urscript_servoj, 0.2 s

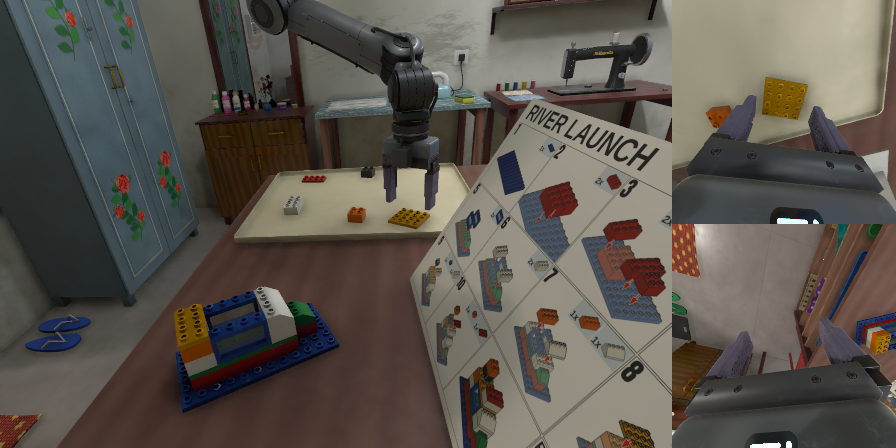R joints -22 4 -15 119 -15 -97 31, 280 -146 212, 0 0 -100, 0 100 0, 94. L joints -19 18 35 73 -51 -57 -42, 209 529 51, 0 0 -100, 84 54 0, 75. Torso joints 663. Base. Camera 809 172 351, -85 28 -45, 35 93 -9
servoj([-0.3877, 0.0785, -0.2688, 2.0760, -0.2695, -1.6857, 0.5462]) # right
rq_move(0) # right
servoj([-0.3270, 0.3137, 0.6177, 1.2790, -0.8934, -0.9901, -0.7363]) # left
rq_move(52) # left
set_torso([0.663])
set_base([0.000, 0.000, 0.0000])

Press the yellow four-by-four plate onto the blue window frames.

servoj([-0.3276, 0.3137, 0.6129, 1.2783, -0.8876, -0.9893, -0.7376]) # left
set_base([0.000, 0.000, -0.0001])
